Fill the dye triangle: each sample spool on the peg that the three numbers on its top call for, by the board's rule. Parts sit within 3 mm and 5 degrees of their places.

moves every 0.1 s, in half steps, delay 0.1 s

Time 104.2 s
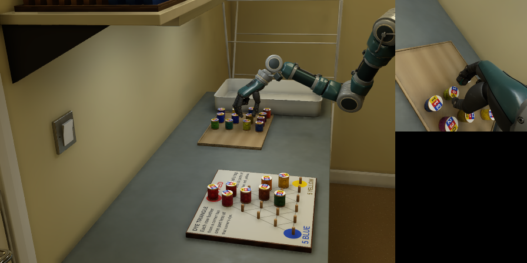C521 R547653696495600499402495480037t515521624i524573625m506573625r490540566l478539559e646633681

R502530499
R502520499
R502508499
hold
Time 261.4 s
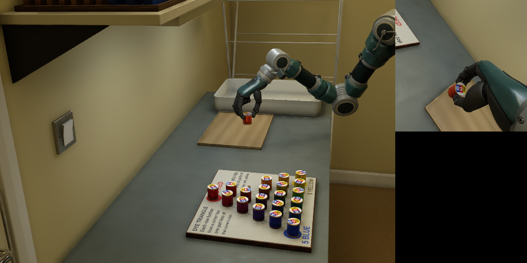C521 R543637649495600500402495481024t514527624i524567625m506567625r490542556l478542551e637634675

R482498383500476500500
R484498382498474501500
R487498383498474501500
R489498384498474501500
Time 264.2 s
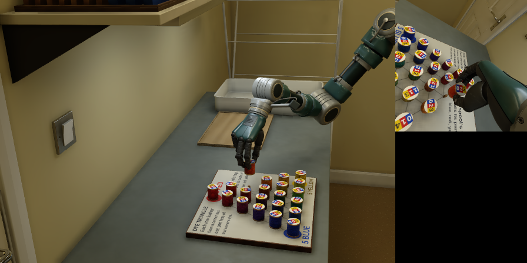C521 R537642562497600496438494422024t514527624i524567625m506567625r490542556l478542551e607627636

R501538502e512510496
R501550502
R500542500
R502538499
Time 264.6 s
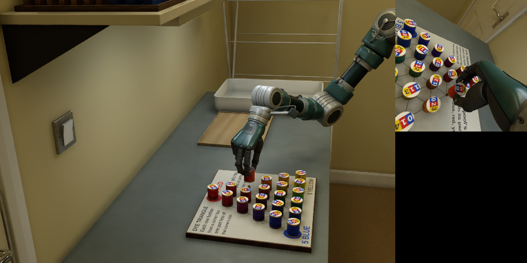C521 R536649562497600496438494422024t514527624i524567625m506567625r490542556l478542551e609629636

R504534500
R504528500
R504522500
R502516499
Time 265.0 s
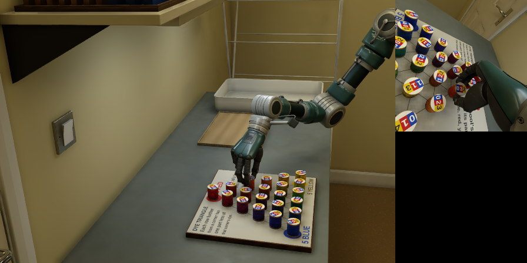C521 R536656562497600495438494422024t514527624i524567625m506567625r490542556l478542551e611630636

R502512499
R503506501
hold
hold
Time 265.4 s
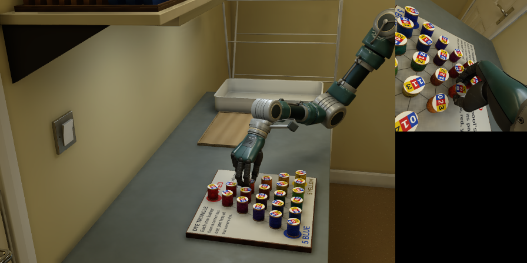C521 R536658562496600495438494422024t514527624i524567625m506567625r490542556l478542551e612630636

hold
Rt500509498i499495498m500496498
R502500499500502500500t500503500i500498500m500498500
Rt500499500i500501500m500501500
R502496499500502500500t500499500i500501500m500502500
R503482501t500499500i500502500m500502500
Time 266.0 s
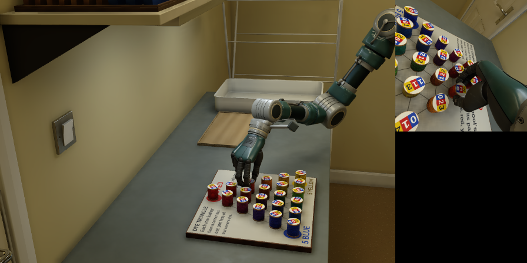C521 R536658562497600495437494422026t514526624i524567625m506568625r490542556l478542551e612631636

R503464501t500498500i500503500m500503500
R503444501
R504438500i500502500r500499502l500499501
R504456498t501498500r500497503l501497503
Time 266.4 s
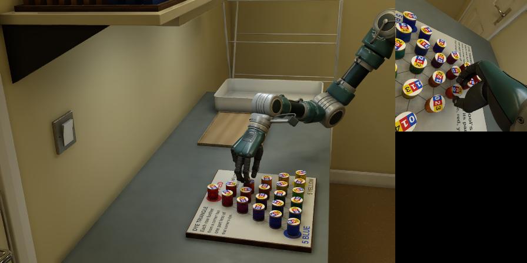C521 R536653562497600495437494423031t514524624i524570625m506571625r490542556l478542551e610630636

R502482499i500501500r500499506l501498505
Rr500499504
R503498501r500500503
Rr500500502l500500502
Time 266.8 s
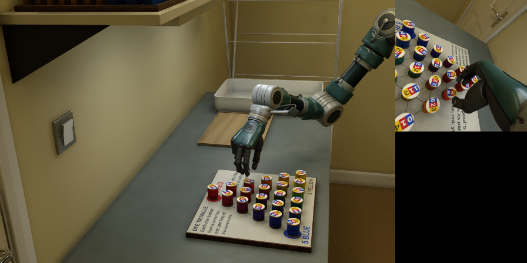C521 R536647562497600496437494423034t515522624i524572625m506572625r490540562l478539555e609628636

R504488500t500494500i500506500m500506500r500500502
R502472499t500488500i500512500m500512500r500500502l500500502
R502450499t500484500i500516500m500516500r500500502l501500502
R504434500t500482500i500517500m500517500r500500502
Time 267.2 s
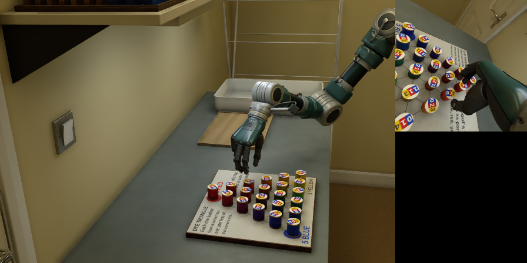C521 R536644562497600495437494423051t515514624i524581625m506581625r490540564l478539558e608628636

R508424503t500482500i500513500m500517500
R509414504t500483499i500516499m500517500l500500501
R515418508t500489499
R523430513
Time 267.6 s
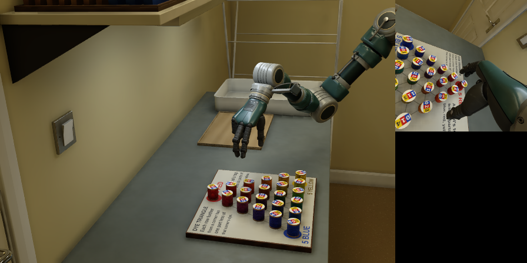C521 R537629562496600495437494423096t515491624i524603625m506603625r490540566l479539559e603624634

R529454517
R531476516
R523494510502500499500e508508503
hold
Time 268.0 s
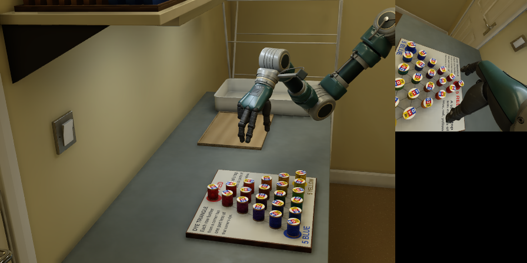C521 R542621566496600495437494423096t515488623i524606624m506606625r490540566l479539560e602622635

R504500500
hold
hold
hold
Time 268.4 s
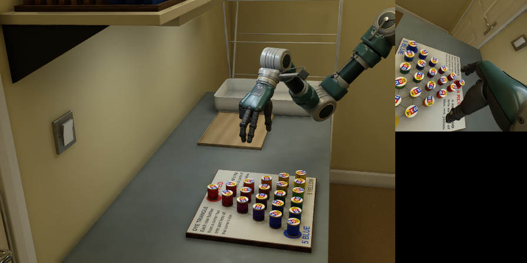C521 R542621566497600496437495423096t515488623i524606624m506606625r490540566l479539560e602623635

R504498500
hold
hold
hold
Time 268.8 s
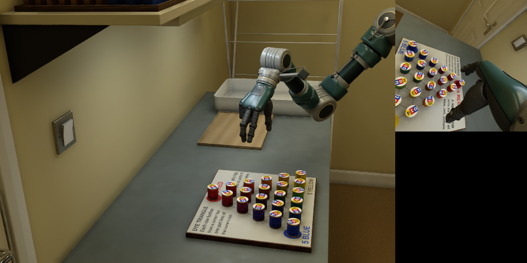C521 R543621566497600496437495423096t515488623i524606624m506606625r490540566l479539560e602623635

hold
hold
hold
hold
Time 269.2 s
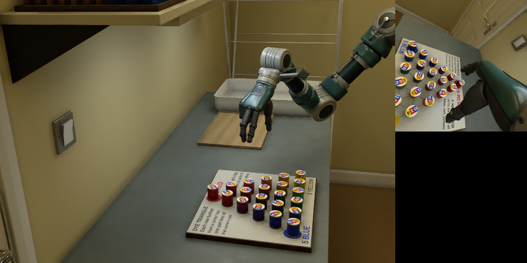C521 R543621566497600496437495423096t515488623i524606624m506606625r490540566l479539560e602623635

done
